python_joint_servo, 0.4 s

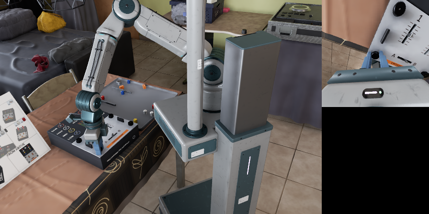R joints -51 53 47 110 -58 43 -111, 88 478 90, 0 0 -100, 90 -43 0, 22. Torso joints 548. Base. Camera -800 528 842, 78 -28 -56, -37 -93 -6
arm.servo_j([-0.898, 0.933, 0.814, 1.926, -1.017, 0.758, -1.942])
arm.gripper.move(0.022)
torso.move(0.548)
base.move(0.000, 0.000, 0.000)

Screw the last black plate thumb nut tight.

arm.servo_j([-1.022, 0.846, 0.632, 1.926, -0.828, 0.648, -1.137])
arm.gripper.move(0.000)
base.move(0.000, 0.000, -0.001)
